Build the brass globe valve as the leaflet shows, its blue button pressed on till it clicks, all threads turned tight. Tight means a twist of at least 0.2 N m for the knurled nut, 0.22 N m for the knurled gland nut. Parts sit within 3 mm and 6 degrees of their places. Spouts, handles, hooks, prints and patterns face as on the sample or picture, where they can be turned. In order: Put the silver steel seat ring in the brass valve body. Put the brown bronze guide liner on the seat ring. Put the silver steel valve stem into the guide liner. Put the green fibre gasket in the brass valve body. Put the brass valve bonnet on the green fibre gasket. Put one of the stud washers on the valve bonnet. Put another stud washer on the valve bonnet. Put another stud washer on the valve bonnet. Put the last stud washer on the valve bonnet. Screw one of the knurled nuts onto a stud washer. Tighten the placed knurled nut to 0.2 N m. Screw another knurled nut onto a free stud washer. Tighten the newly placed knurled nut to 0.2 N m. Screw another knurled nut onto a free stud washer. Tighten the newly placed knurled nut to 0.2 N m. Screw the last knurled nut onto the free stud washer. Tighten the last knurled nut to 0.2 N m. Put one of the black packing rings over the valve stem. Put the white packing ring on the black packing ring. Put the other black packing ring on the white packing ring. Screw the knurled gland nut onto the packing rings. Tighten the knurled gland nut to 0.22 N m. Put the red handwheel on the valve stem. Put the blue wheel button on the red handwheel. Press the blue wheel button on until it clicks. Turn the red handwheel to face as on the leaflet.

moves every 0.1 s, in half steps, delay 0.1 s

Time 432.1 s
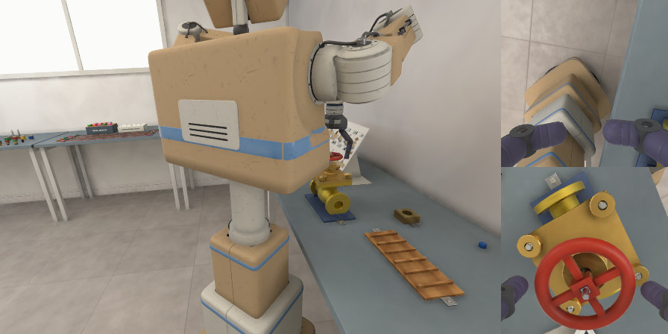C520 R573568478499600501409499542092t500446646i500554646e595475433 L497545522500600500595500532025t500521630i500480631e445459528

R520432480t500505500i500494500e505454470
R538450466t500511500i500488500e522468462
R555476454500502500500t500511500i500488500e539486454
R570510446500504500500i500488500e550506451
R577534440498504500500t500504500i500488500e552520451
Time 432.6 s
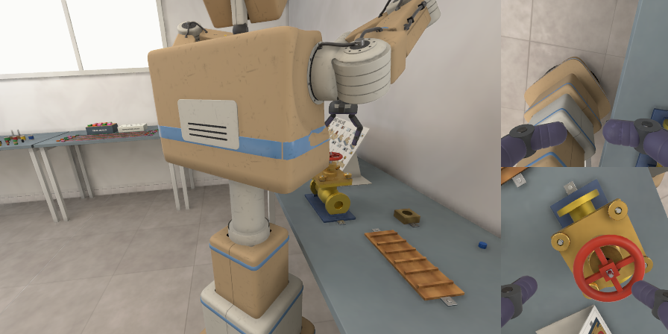C520 R578556474499600501409499542077t500453646i500547646e600467424 L497545522500600500595500532025t500521630i500480631e445459528

R577544438498504500500t500504500i500488500e552528449
R575544440500504500500t500506500i500488500e548528447
R575546438500504500500t500511500i500488500
R573546440500504500500t500512500i500495500
R573546442500504498500t500512500i500495500
